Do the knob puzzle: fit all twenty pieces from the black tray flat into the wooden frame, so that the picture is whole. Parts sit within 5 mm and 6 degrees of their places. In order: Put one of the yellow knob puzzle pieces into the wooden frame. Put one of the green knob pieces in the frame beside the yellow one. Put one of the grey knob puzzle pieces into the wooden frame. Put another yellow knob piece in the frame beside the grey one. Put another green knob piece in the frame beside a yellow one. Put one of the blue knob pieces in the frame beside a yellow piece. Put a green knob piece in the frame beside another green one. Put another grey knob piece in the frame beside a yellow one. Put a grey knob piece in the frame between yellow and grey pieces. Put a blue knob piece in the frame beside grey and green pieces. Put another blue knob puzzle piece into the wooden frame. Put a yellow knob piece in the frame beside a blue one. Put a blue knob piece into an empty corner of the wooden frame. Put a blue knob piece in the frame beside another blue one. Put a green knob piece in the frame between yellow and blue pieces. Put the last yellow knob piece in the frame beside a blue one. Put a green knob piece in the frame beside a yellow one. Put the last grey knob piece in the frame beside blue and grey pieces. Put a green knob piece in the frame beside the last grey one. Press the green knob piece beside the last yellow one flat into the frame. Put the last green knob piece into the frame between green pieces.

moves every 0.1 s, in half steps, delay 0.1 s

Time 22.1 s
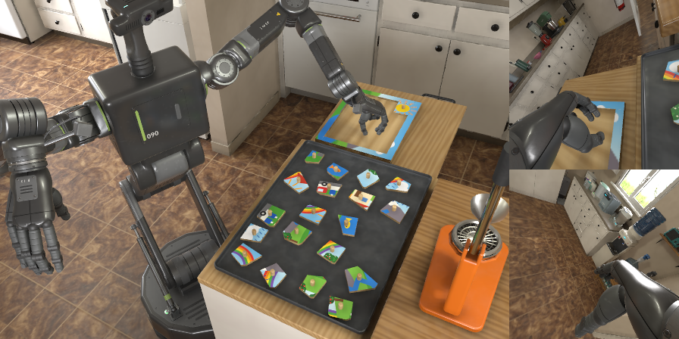C543 R400662384500600500514500401096t515488623i521606624m504606625r487607622l472604602e339660437 L574760563501600500400501490027t515475624i524432626m506432626r490460566l478461560e515671619

L419498387500552500500
L420500389499554501500
L419500387499554501500
L420498389500552500500
L418498390500552500500
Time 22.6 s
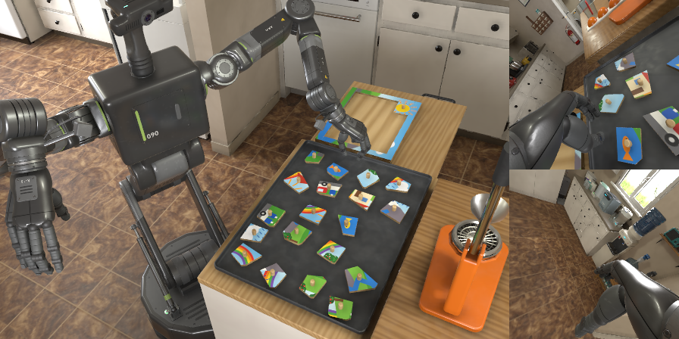C543 R400662384500600500514500401096t515488623i521606624m504606625r487607622l472604602e339660437 L552759532501600500408501540027t515475624i524432626m506432626r490460566l478461560e522681613

L417498389499552501500
L417498389499552501500
L420498389499552501500
L423500394500550500500e531584425
L431504406500544500500
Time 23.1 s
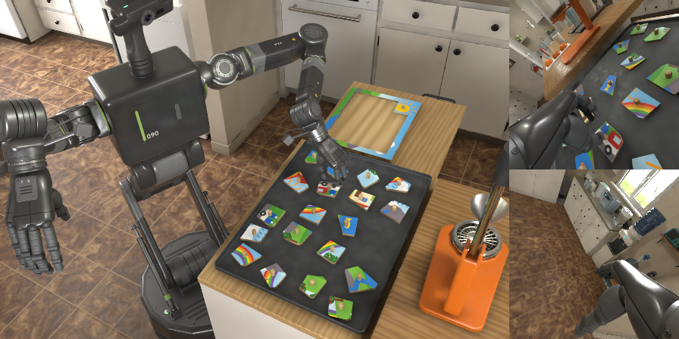C543 R400662383500600500514500401096t515488623i521606624m504606625r487607622l472604602e339660437 L531759504500600500436500577027t515475624i524432626m506432626r490460566l478461560e531702598

L443508422500536500500
L462520451499524501500
L480524475497514500500
L492522491
L499512499
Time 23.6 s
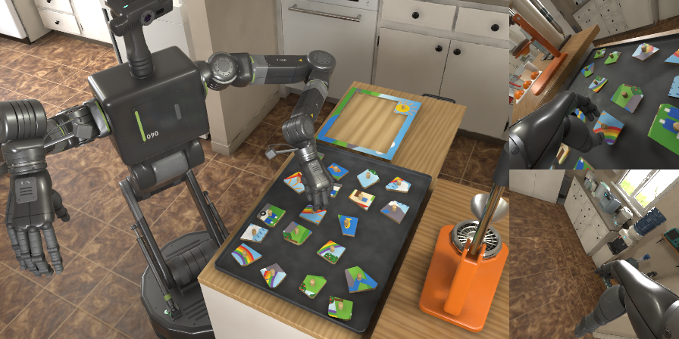C543 R400662383500600500514500401096t515488623i521606624m504606625r487607622l472604602e339660437 L520764490500600499456501590027t515475624i524432626m506432626r490460566l478461560e533711588

hold
L499500501
hold
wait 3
L500498503
hold
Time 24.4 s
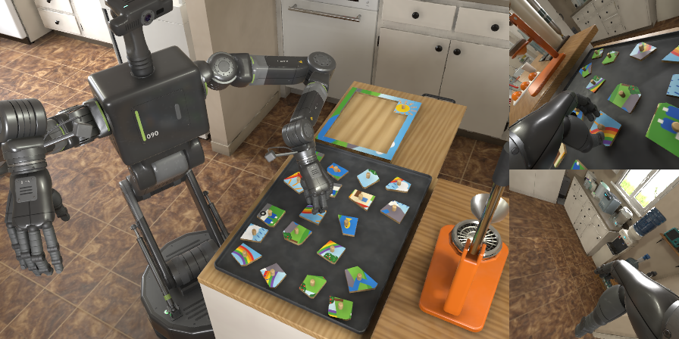C543 R399662383500600500514500401096t515488623i521606624m504606625r487607622l472604602e339660437 L520765490500600499456501590027t515475624i524432626m506432626r490460566l478461560e533712588

L500498503
hold
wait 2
L499506501503500500500t500495500i500506500m500506500
L497514503
L496520501t500495500i500506500m500506500
